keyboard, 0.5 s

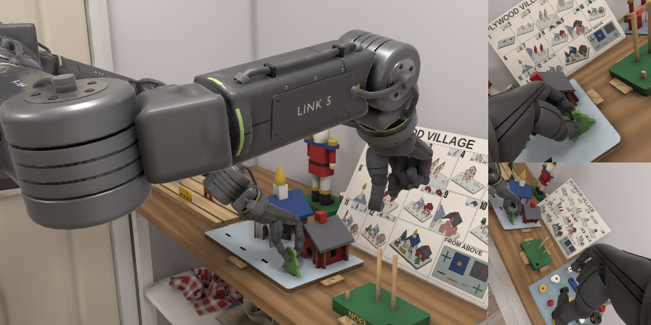R 168 234 616, 0 100 0, 56 0 83, 24, tips 13 14 91, 14 65 91, 5 36 62, -9 34 55, -18 33 50. L 76 463 965, 18 97 -14, -86 8 -51, 5, tips 13 -30 104, 19 -48 104, 7 -48 105, -8 -36 47, -18 -35 43. Base. Camera 1280, -1 27 96, 100 4 0

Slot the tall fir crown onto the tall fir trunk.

L> a1 r27 w1 z15 thumb 0 6 0 index 1 -7 1 middle -2 -8 0 ring 0 2 4 little 1 3 6
